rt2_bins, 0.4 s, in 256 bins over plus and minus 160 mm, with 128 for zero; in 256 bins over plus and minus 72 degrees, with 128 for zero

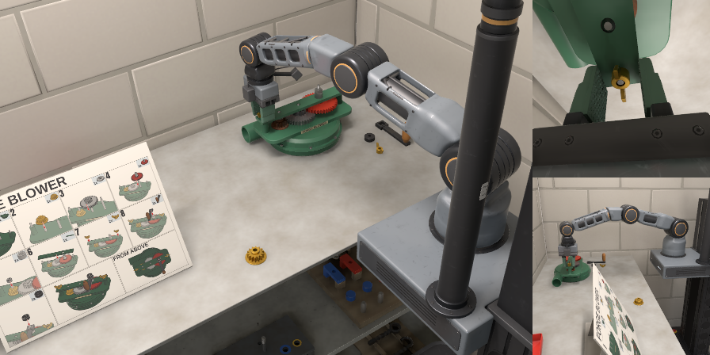R 684 119 129, 0 -1 -100, -100 2 0, 36. Base. Camera -552 787 1015, 69 -37 -62, -52 -85 -7

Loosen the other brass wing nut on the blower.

0 128 128 128 128 128 128 255 128 128 128
